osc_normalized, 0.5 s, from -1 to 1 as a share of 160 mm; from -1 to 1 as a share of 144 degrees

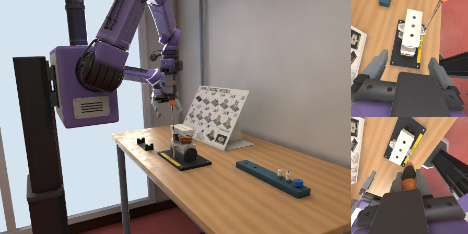R 386 -19 299, 0 1 -100, -77 -64 0, 29. L 429 102 186, -1 -71 -71, -100 2 0, 94. Base. Camera -106 -1069 416, 43 88 -19, 90 -44 -4

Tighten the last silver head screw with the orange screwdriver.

[0.003, -0.004, -0.002, 0.000, 0.000, 0.443, 0.97, 0.000, 0.000, 0.000, 0.000, 0.000, 0.000, -0.99, 0.000, 0.000, 0.000]
